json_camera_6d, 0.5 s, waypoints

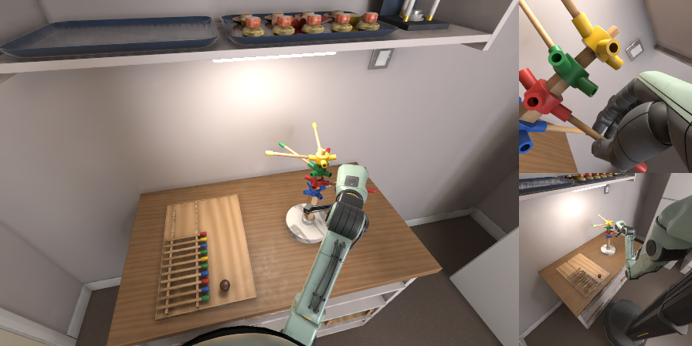R 288 40 748, 37 24 90, 22 -96 16, 5, tips 20 42 149, 31 66 150, 8 66 150, -14 52 67. Base. Head -11 43. Camera 821, 0 -73 -68
{"arm": {"position": [0.288, 0.040, 0.748], "rotation": [-0.901, -0.140, 0.410, 0.224, -0.961, 0.164], "gripper": 0.005, "thumb": [0.020, 0.042, 0.149], "index": [0.031, 0.066, 0.150], "middle": [0.008, 0.066, 0.150], "ring": [-0.014, 0.052, 0.067]}, "base": [0.000, 0.000, 0.000], "head": [-0.191, 0.752]}

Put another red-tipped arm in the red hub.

{"arm": {"position": [0.284, 0.039, 0.750], "rotation": [-0.901, -0.140, 0.410, 0.224, -0.961, 0.164], "gripper": 0.007, "thumb": [0.020, 0.041, 0.149], "index": [0.031, 0.067, 0.150], "middle": [0.008, 0.067, 0.150], "ring": [-0.014, 0.052, 0.067]}, "base": [0.000, 0.000, 0.000], "head": [-0.191, 0.752]}
